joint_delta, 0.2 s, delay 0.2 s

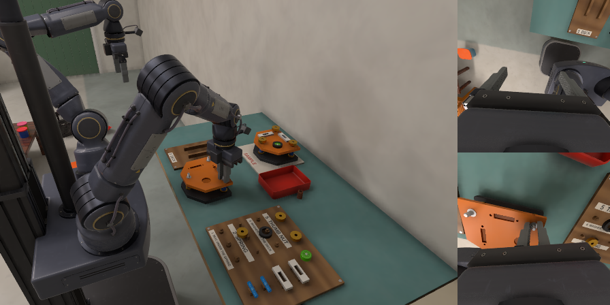R joints -9 31 15 106 -31 57 21, 422 -97 62, 0 0 -100, 37 -93 0, 14. L joints -3 -28 -12 104 -26 99 -7, 203 382 276, 0 0 -100, 10 -100 0, 110. Torso joints 430. Base. Camera 107 -821 663, 35 77 -54, 91 -40 2

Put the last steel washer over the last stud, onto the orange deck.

R500499500502499497501515 B500500500
